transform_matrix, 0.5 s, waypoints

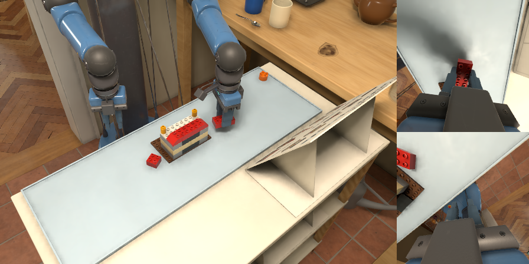R 282 -241 65, 0 0 -100, -50 -87 0, 24. L 460 34 60, 1 0 -100, 94 -33 1, 30. Base. Camera 974 -502 804, -51 44 -74, 63 78 3
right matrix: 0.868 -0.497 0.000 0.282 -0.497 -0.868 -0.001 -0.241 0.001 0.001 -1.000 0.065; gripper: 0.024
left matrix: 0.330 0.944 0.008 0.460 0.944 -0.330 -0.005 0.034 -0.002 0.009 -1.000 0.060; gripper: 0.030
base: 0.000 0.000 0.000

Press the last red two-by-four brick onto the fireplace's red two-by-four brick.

left matrix: 0.218 0.976 0.004 0.458 0.976 -0.218 -0.002 -0.010 -0.002 0.005 -1.000 0.130; gripper: 0.001
